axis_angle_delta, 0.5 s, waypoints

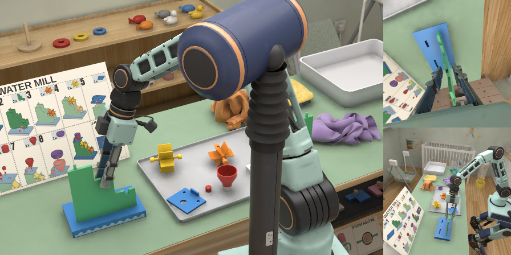R 426 358 144, -3 35 -94, -99 -11 -1, 30. Base. Camera -823 464 1070, 81 -22 -54, -29 -96 -3

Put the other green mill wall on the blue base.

position: 0.1 -2.8 3.7; rotation: -0.01 0.03 -1.00 9.4
